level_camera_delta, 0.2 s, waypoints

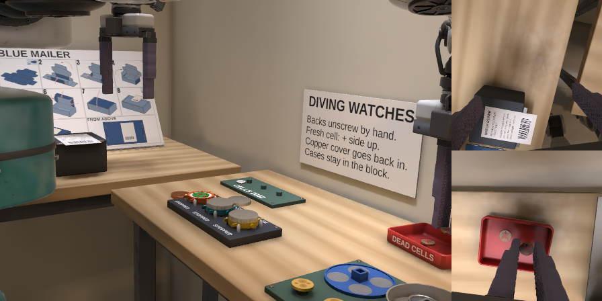R 321 228 645, 0 100 0, 41 1 -91, 19. L -218 96 1093, 0 100 0, 78 0 -62, 128. Base. Camera 277, 1 20 98, 100 -3 0

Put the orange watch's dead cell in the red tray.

R504502499500500500499 L500500500 B500500500
